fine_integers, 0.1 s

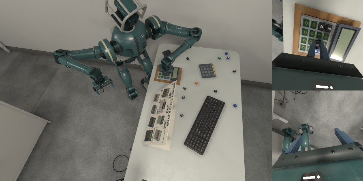R 277 -365 186, 0 0 -100, 0 -100 0, 110. L 327 150 40, -14 14 -98, 70 72 0, 15. Base. Camera 895 -316 1134, -45 13 -88, 49 87 -12
27713,-36478,18628,-31413,13,-28,11000,32683,15008,3989,-11143,-27361,-1152,1528,0,0,0

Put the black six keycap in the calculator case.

27708,-36478,18625,-31412,13,-28,11000,32694,14995,3197,-11140,-27370,-1144,1238,2,0,-5
